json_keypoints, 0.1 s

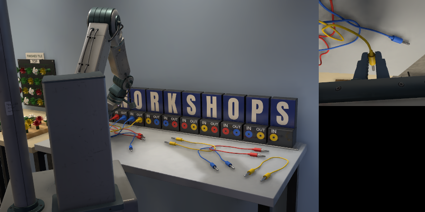R 563 -132 956, 26 40 -88, -84 53 -1, 12. Base. Camera -926 19 1371, 94 -26 -23, -28 -96 -5
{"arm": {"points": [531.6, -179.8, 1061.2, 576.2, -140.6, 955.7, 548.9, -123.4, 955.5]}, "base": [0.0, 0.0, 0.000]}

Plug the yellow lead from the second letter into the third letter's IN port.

{"arm": {"points": [516.7, -196.7, 1064.2, 568.9, -171.7, 958.6, 557.1, -155.6, 958.4]}}
